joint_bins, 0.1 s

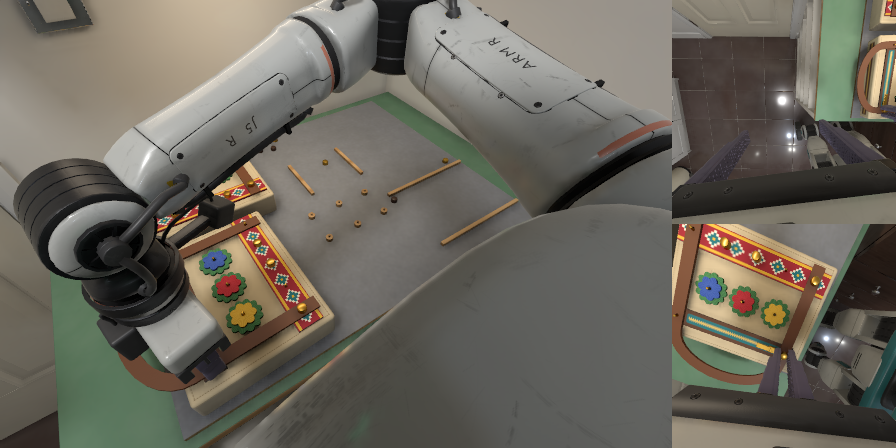R joints 101 19 -102 116 -84 78 -1, 336 -26 81, 0 1 -100, -99 -11 0, 13. L joints 145 60 -126 113 118 -93 45, 379 299 248, 0 0 -100, 0 -100 0, 128. Torso joints 373. Base. Head -41 48. Camera 127 -52 490, 50 -44 -74, -66 -75 0

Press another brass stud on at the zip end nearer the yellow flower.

128 128 128 128 128 128 128 0 128 128 128 128 128 128 128 255 128 128 128 128 128 128
